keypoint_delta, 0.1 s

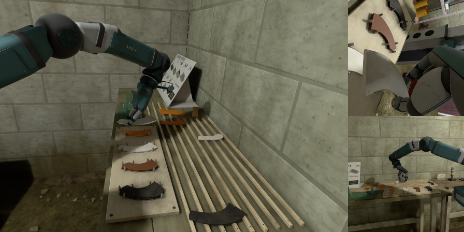R -138 312 693, -47 88 10, -8 8 -99, 14, tips 14 28 124, 14 69 125, 7 45 63. Base. Camera 425, 2 38 92, 100 -5 0

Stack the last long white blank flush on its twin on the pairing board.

R500500501498502486500499513t502526490i504473491m500500500 B473500500
